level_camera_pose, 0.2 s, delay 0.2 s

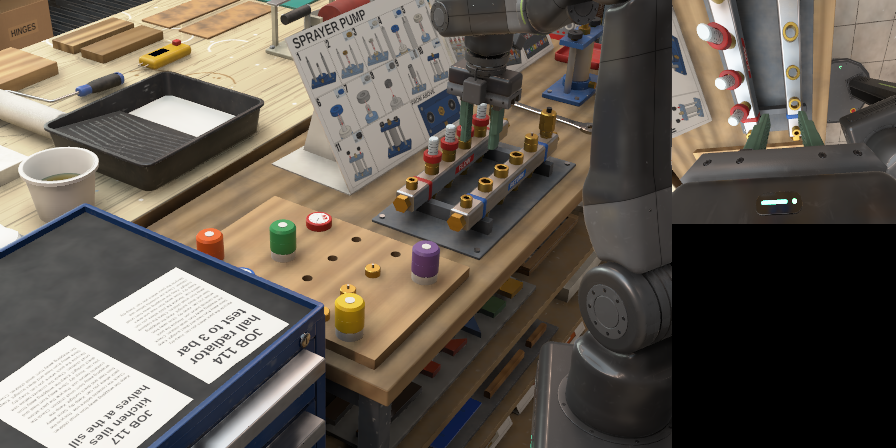R 242 690 1394, 0 100 0, 82 0 -58, 40. Base. Camera 846, 0 53 85, 100 0 0
R561673599500600500582500442040 B500500500

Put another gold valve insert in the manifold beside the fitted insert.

R544675580500600500582500442040
